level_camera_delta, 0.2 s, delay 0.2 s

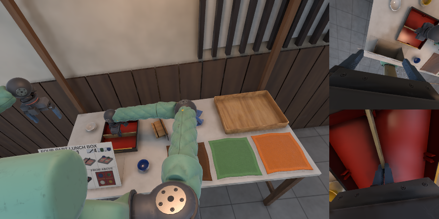R -433 1041 728, 0 100 -1, 5 -1 -100, 5. L -675 648 582, 0 100 0, 99 0 16, 110. Base. Camera 1878, -8 74 67, 99 10 0

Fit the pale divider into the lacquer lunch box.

R500511499500500500495 L500500499500500500500 B500500500
